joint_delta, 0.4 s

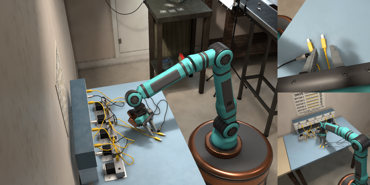R joints -5 8 101 26 91 51, 643 146 51, -34 42 -84, 77 63 0, 32. Base. Camera 1071 1380 1283, -22 -77 -59, -95 31 -4

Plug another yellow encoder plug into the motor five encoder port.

R487497534506464504500 B500500500
